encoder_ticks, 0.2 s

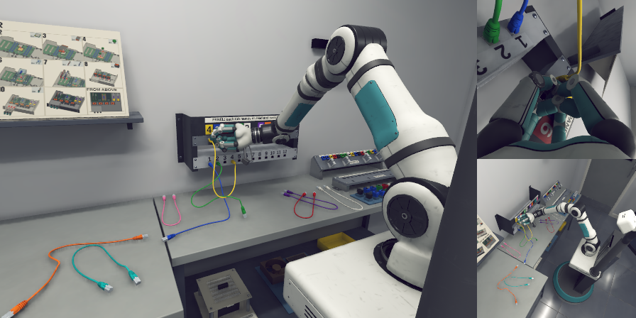R joints 7 35 96 98 68 -132, 740 149 1115, 48 87 -15, 6 15 99, 7, tips 0 4 134, -14 5 115, 12 10 139, -1 15 138, 20 7 90. Torso joints 654. Base. Camera -142 447 1308, 87 -40 -27, -41 -91 2
2128,2442,3141,3159,2819,549,7,0,4,134,-14,5,115,12,10,139,-1,15,138,20,7,90,654,0,0,2048

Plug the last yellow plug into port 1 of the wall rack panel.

2122,2453,3118,3146,2806,580,2,0,13,124,-19,6,107,7,6,136,0,6,134,20,7,94,654,0,0,2048
